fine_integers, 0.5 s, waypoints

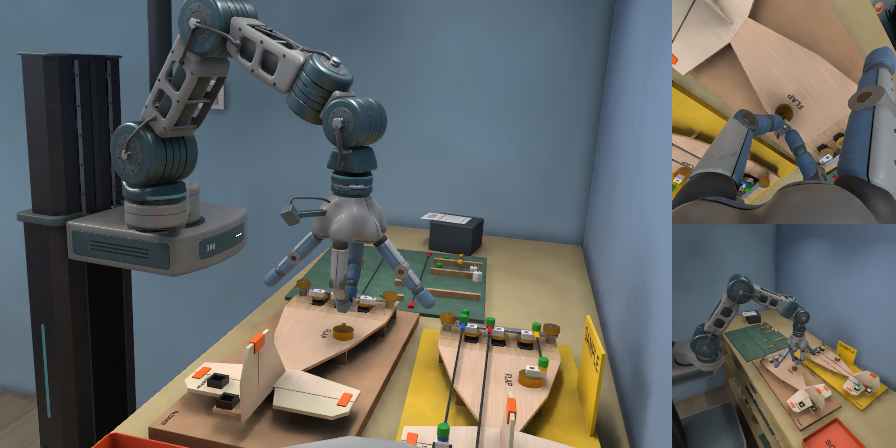R 542 -239 912, -1 0 -100, -8 100 0, 11, tips 0 -15 158, 120 0 141, 0 15 158, -121 0 141. Base. Camera 848 -1126 1254, -34 91 -24, 93 35 4
54220,-23937,91231,1199,-31326,-50,1052,0,-1456,15787,12044,0,14143,0,1496,15785,-12122,0,14074,0,0,0

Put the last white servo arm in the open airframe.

54206,-24068,89850,1213,-31396,-1,0,0,-1341,15654,12030,0,14066,0,1215,15608,-12122,0,14090,5,0,6
